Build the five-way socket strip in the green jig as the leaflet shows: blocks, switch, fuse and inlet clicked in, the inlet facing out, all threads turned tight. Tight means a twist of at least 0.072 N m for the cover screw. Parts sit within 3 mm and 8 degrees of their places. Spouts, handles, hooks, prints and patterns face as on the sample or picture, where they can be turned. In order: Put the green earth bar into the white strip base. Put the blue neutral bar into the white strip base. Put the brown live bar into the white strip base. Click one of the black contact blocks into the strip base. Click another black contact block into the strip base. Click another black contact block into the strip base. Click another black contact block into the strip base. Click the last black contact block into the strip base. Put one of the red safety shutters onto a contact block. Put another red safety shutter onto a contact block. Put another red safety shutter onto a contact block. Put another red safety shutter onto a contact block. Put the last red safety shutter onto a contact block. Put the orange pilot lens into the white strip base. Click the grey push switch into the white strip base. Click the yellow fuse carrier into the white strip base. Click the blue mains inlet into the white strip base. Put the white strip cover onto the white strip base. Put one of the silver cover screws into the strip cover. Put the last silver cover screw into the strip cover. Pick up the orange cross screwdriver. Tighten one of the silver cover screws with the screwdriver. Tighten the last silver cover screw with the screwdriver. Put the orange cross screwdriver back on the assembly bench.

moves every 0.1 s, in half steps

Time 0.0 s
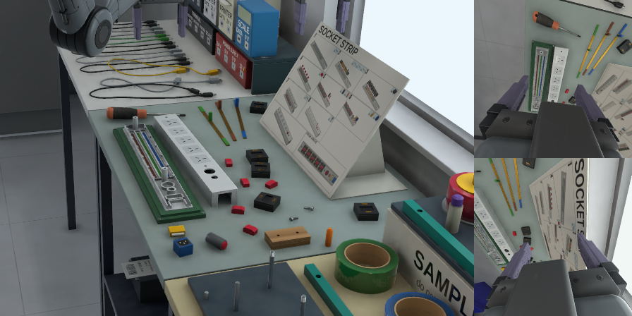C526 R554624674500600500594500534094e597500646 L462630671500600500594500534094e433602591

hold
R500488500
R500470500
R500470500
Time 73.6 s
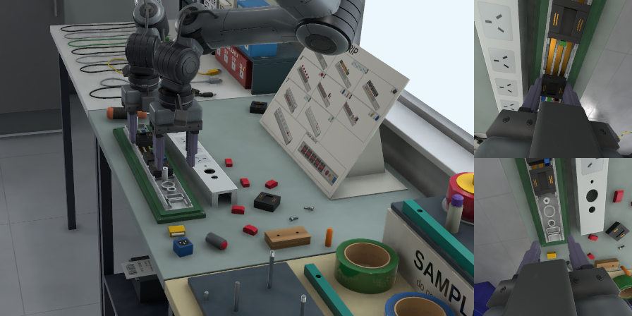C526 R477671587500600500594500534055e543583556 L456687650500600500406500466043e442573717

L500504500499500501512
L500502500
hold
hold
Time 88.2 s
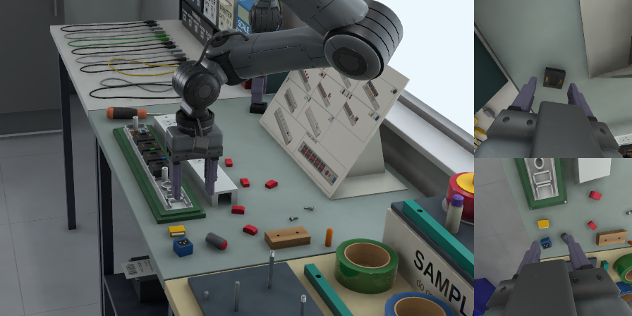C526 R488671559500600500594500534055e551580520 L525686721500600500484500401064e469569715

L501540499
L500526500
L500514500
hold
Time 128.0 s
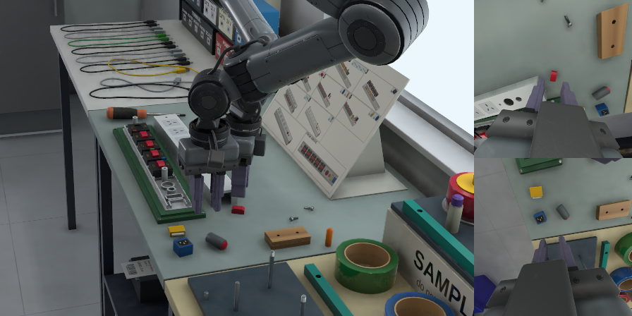C526 R495667540500600500594500534024e552565493 L511682584500600500487500401034e497592655

L499534499
L499542499
L500542497
L499532499
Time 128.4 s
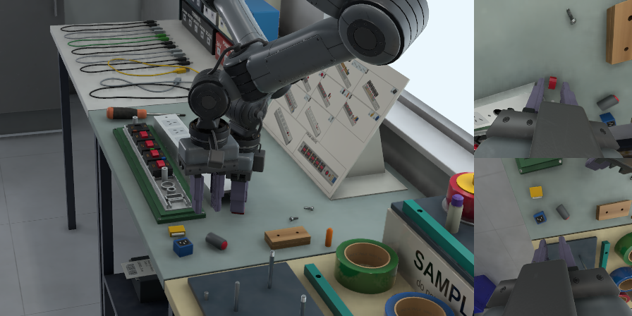C526 R495667540500600500594500534024e552565493 L511691584500600500488500401034e495594653

L500518500500498500500
L501508501
hold
L500502500500500500466
hold
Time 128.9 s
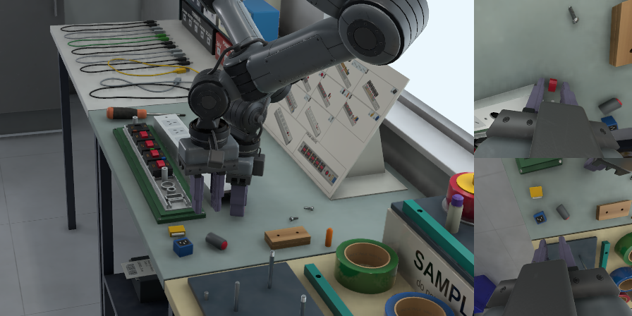C526 R495667540500600500594500534024e552565493 L511693584500600500488500401034e495594652

hold
hold
hold
hold
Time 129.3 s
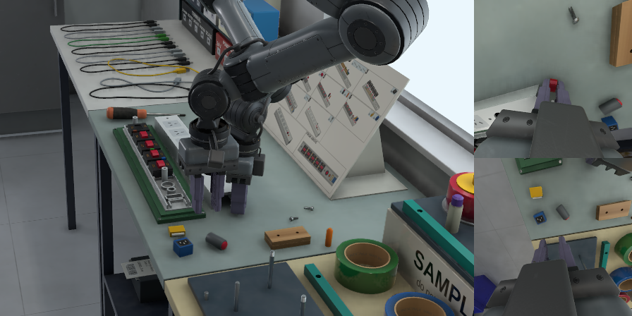C526 R495667540500600500594500534024e552565493 L511692584500600500488500401013e495594652

hold
hold
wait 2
R532506509500500500507e494496484 L500464500
R567512518e486494469 L495428507499502501500e516484524
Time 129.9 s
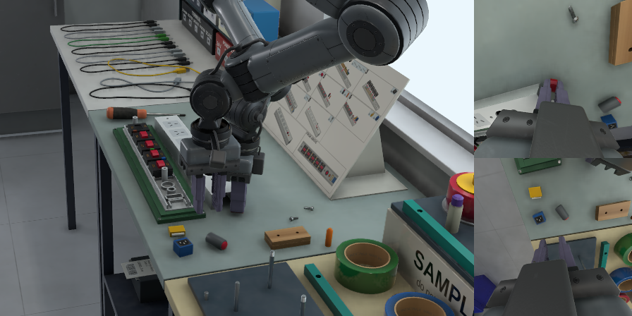C526 R497668541500600500594500534024e551564492 L510689584500600500488500401012e495594653

R592516522e479498465 L478422536500510500500e511482552
R605520527e493494483 L454434568500518500500e508474576
R607522530 L432462592501530501500e503468594
R614520532 L426486603501542501500e487472600
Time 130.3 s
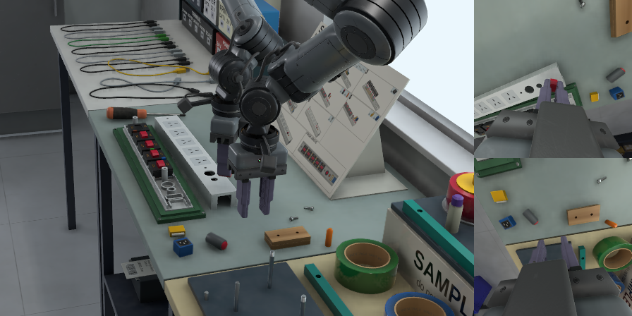C526 R519672547499600500594501534031e550562489 L501676597500600500475500403012e497589668

R613520531 L421500607501548501500e470476604
R609520529 L420502606500548500500e460472605
R603520529 L422502604500548500500e443472607
R593522527 L423502603500548500500
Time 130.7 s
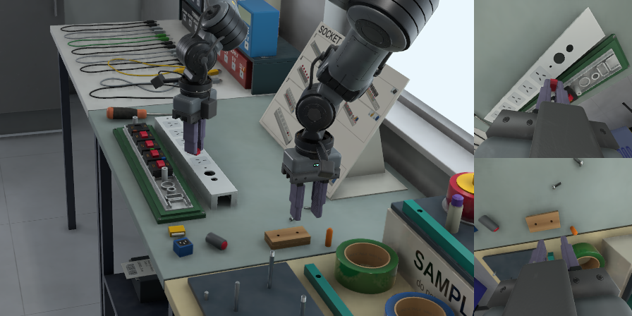C526 R544677554499600500594501534031e555560496 L484676620500600500442500419012e487583692

R563526516 L422502602499548501500
R532528509 L423502603499548501500e431440597
R510518502 L423502603500548500500e428430588
L423502600500546500500e415430579
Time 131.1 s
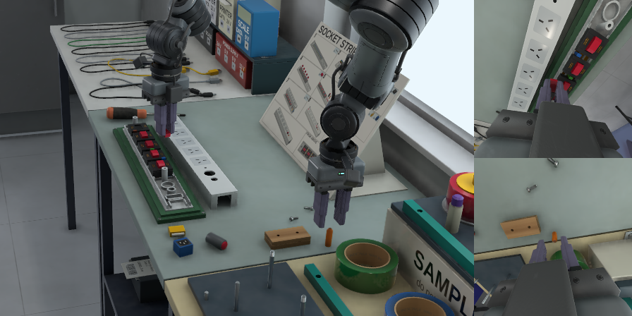C526 R553682557499600500594501534031e556562500 L466676643500600500416500445012e471570713

L426504595500540500500e380438572
R499502499 L435508587499530499500e355450557
L452516564499518499500e388470530
L474524537e440492508
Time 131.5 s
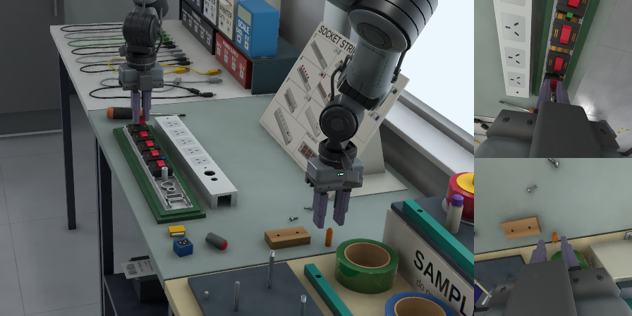C526 R553682557499600500594501534031e556563500 L453678660499600500407500464012e445560724

L494518514e476502500
Le493502498
hold
R500500500
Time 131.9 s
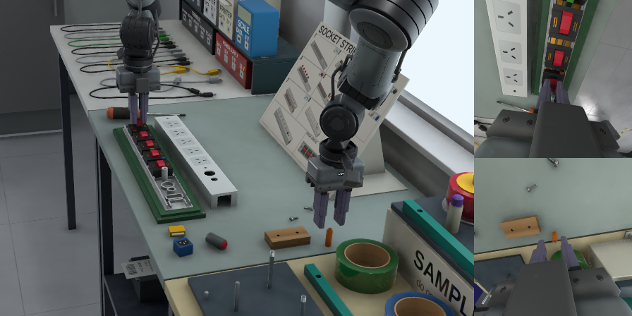C526 R553682557500600500594500534031e556562500 L451681663500600500406500466012e442560724

hold
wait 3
L500502500500502500500
L501506499e497508497
L500510497e492510497
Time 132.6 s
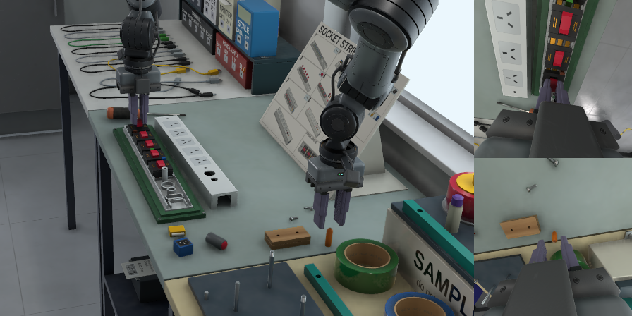C526 R553682557500600500594500534031e556563500 L451681663500600500406500467012e442560724

L499508499e492508497
L500508500e492508497
L501508501e492508497
L500506500e493504498
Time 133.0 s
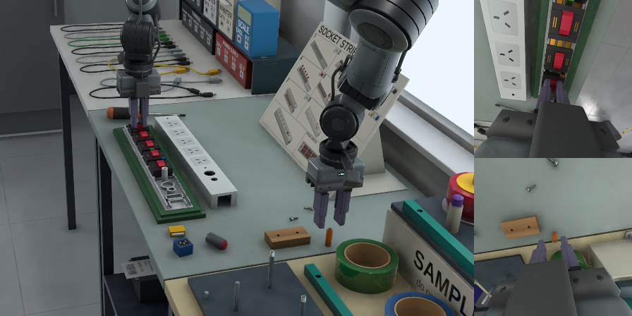C526 R553682557500600500594500534031e556563500 L451683663500600500406500467012e440562723

hold
L500502500
hold
hold
L500502500500500500512
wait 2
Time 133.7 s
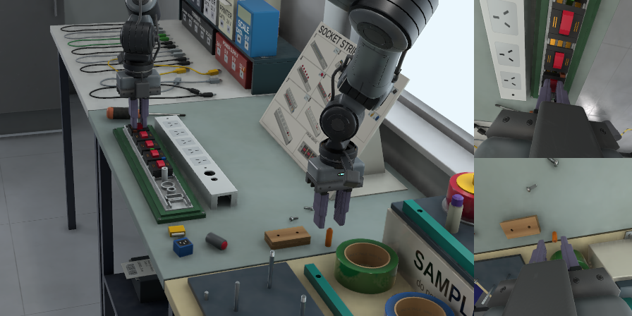C526 R553682557500600500594500534031e556563500 L451683663500600500406500467012e440562723

hold
hold
hold
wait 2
R501512499
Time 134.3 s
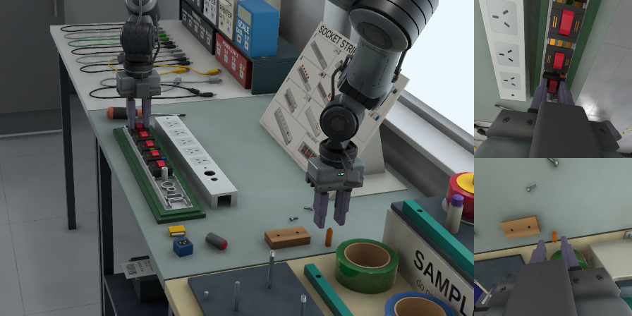C526 R553682557500600500594500534031e556562500 L451684663500600500406500467024e440562723

R503524500
R501530501500498500500
R504530502
R503522500
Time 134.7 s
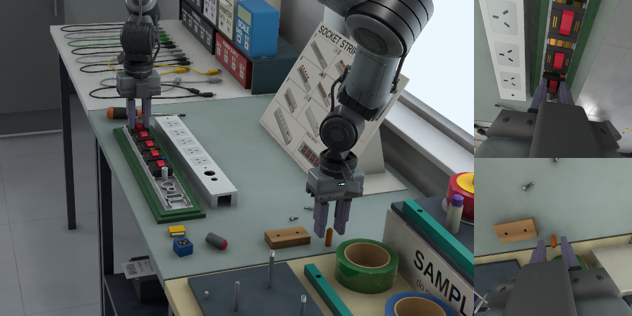C526 R554688557500600500594501535031e555566502 L451684663500600500406500467024e440562723

R503514500
hold
hold
R499500501500500500468
R500500500
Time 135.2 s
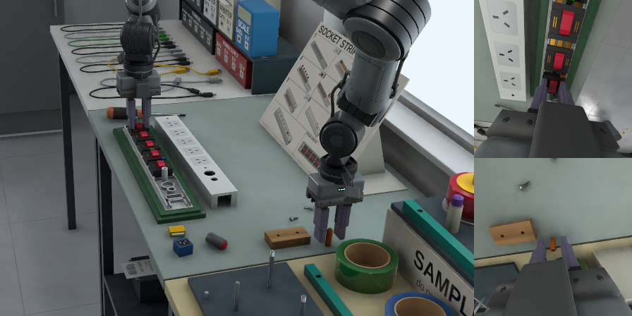C526 R554690557500600500594500534031e555567503 L451684663500600500406500467024e440562723

hold
hold
hold
hold
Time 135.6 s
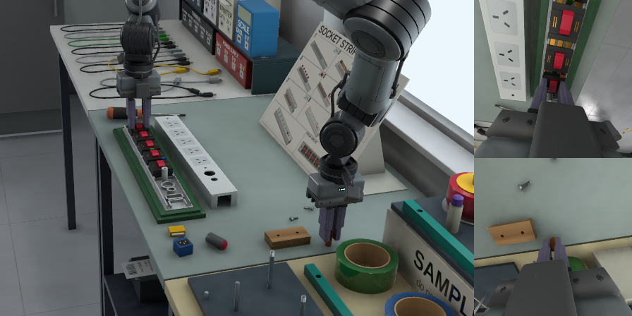C526 R554690557500600500594500534010e555567503 L451684663500600500406500467024e440562723

hold
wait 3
R490468504 L500462500e470478508
R475440511 L500426500e451456514
R443450529 L497424503
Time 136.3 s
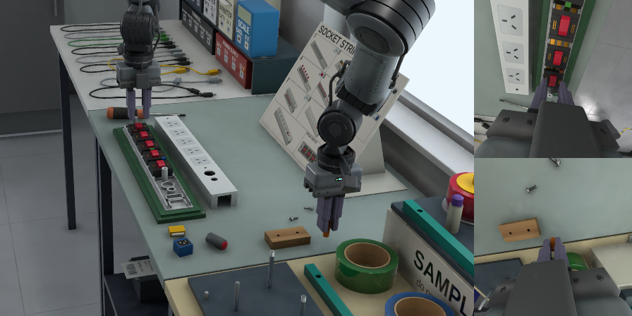C526 R551683558500600500594500534010e556564501 L451675662500600500406500466024e434557725

R407472546 L501440501
R389486553e500530545 L499466501
R386494553e498538558
R389498553e492546566
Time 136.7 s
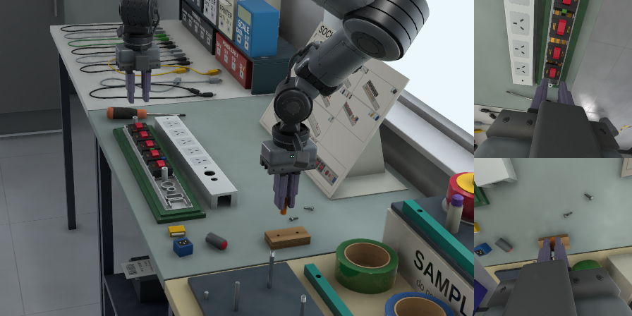C526 R529679568500600500594500534010e555569509 L451667663500600500406500467024e430552726

R388498552e484552573
R386496553e477554579
R388496554e469556586
R388496554e459556590
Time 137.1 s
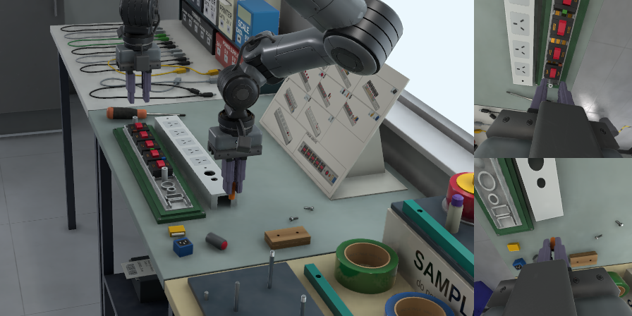C526 R504678580500600500594500534010e550581526 L451667663500600500406500467024e430552726

R389498553e449554591
R395500551500502500500e442550589
R405504544e440542577
R433512530
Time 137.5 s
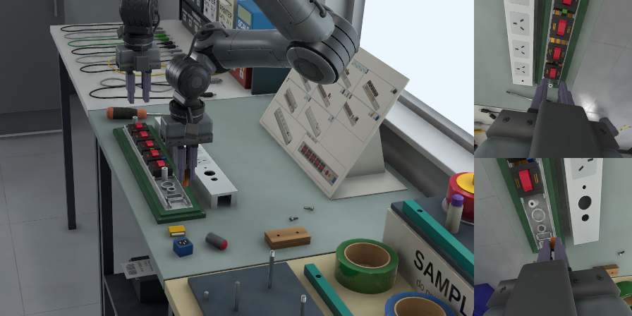C526 R480678590500600500594500534010e538592545 L451667663500600500406500467024e430552726

R464520516
R487516506
hold
hold
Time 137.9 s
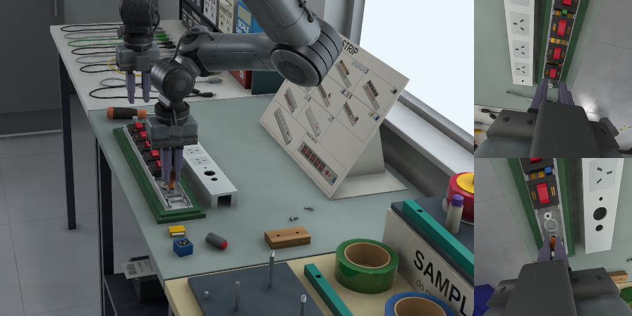C526 R475681593500600500594500534010e534595548 L451667663500600500406500467024e430552726

hold
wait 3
R501502499
R501506499
R503508500
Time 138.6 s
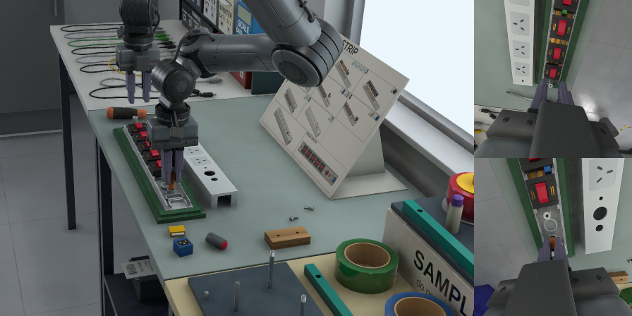C526 R476682592500600500594500534010e534595548 L451667663500600500406500467024e430552726

R500510500
R500510500
R500512500
R500512500
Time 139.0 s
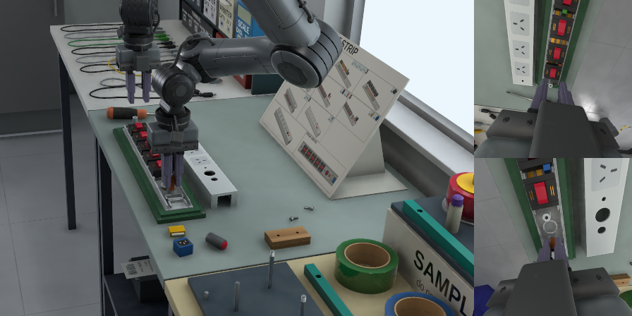C526 R476684593500600500594500534010e534595548 L451667663500600500406500467024e430552726

R500510500
R500508500
hold
hold
R500502500
R500502500500500500513
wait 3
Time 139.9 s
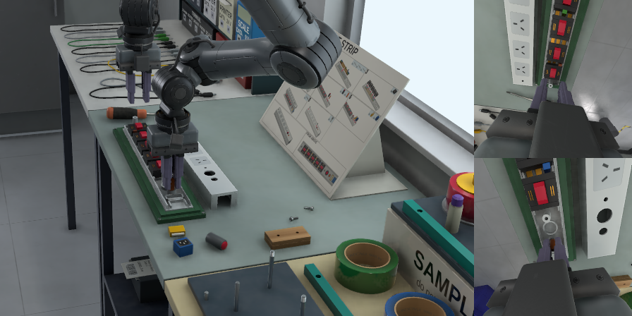C526 R476685593500600500594500534010e533595548 L451667663500600500406500467024e430552726

hold
R500500500
hold
hold
hold
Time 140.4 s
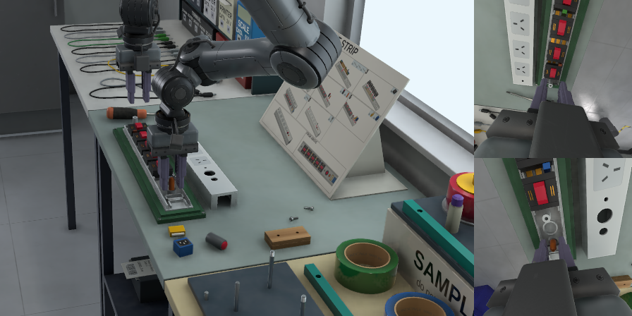C526 R476685593500600500594500534023e533595548 L451667663500600500406500467024e430552726

R505470490500492500500
R511444482500482500519e529474512
R516456475500460500500e537464518
R516480473500436500500
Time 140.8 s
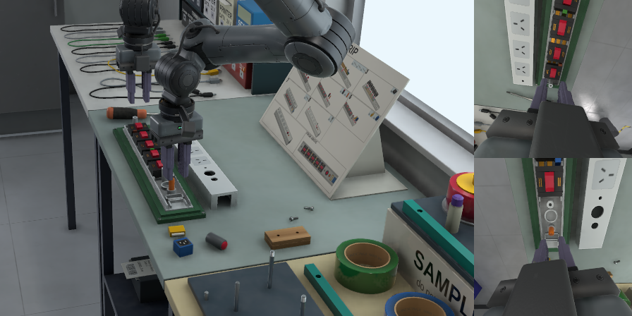C526 R478677588500600500584500554023e539591549 L451667663500600500406500467024e430552726

R514492471500424500500
R514496474500422500500
R514498477500424500500
R513500475500424500500e523466514
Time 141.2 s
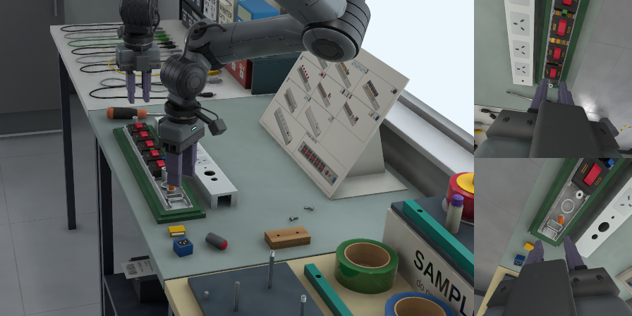C526 R481676583500600500539500592042e545584550 L451667663500600500406500467024e430552726

R514502474500424500500e519478497
R514500477500424500500e512490481
R513502475500424500500e510498469
R514502477500424500500e507504459
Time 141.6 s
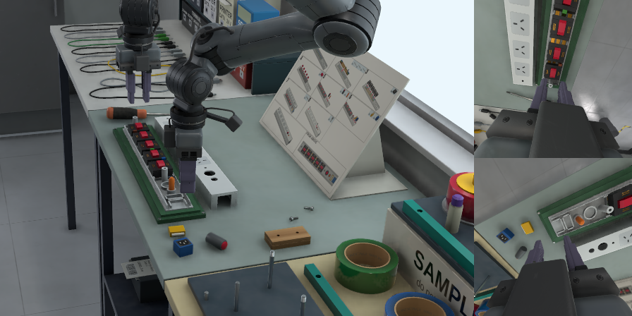C526 R484676577500600500482500598042e548581547 L451667663500600500406500467024e430552726

R513502475500424500500e506506452
R513502475500424500500e506498462
R513502475500422500500e509496465
R514502477500422500500e507498459
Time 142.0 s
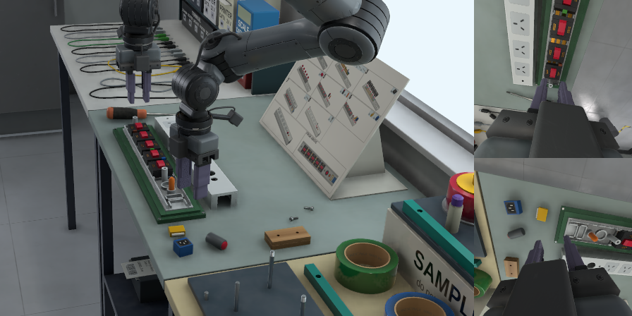C526 R487677572500600500430500572042e550581538 L451667663500600500406500467024e430552726

R513502475500424500500e503502452
R513502475500424500500e503500452
R513502475500424500500e503498455
R514500477500422500500e503496455
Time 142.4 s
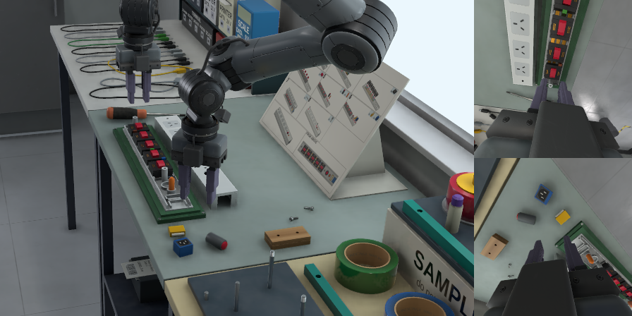C526 R491677566500600500402500521042e551581528 L451667663500600500406500467024e430552726

R514502477501422501500e503492455
R513502475501424501500e501492456
R513502475500424500500e497494454
R513504475500424500500e497494454
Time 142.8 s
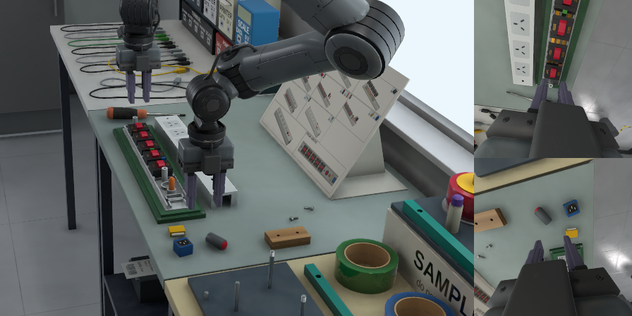C526 R494678561500600500407500464042e551579518 L451667663500600500406500467024e430552726

R514506474500426500500e495492449
R517506471500432500500e496488450
R516514473500454500500e494490457
R513522478500476500500e490498461
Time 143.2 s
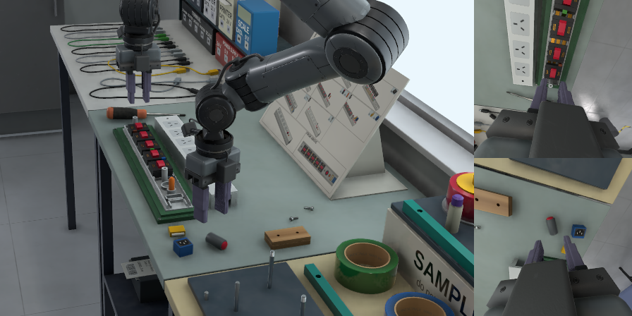C526 R497680555500600499430500429042e550577508 L451667663500600500406500467024e430552726

R506516489500490500500e492502475
hold
hold
R500500500
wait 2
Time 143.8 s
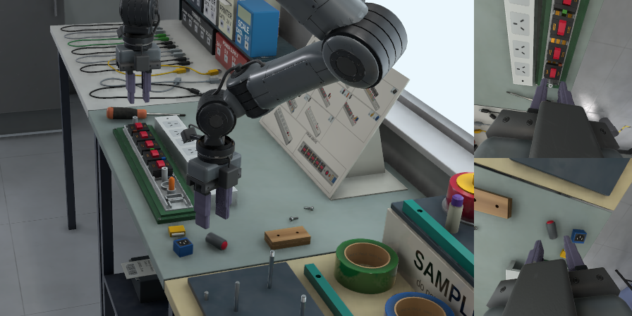C526 R498682554500600499432500427042e549578505 L451667663500600500406500467024e430552726

hold
hold
R499518501500496500500
R499536501501494501500
R497544503
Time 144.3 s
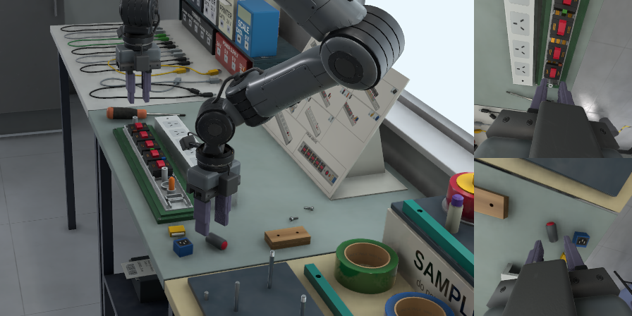C526 R498686555500600500433500425042e548579506 L451667663500600500406500467024e430552726

R497544500
R497532500
R500518500
R500508500
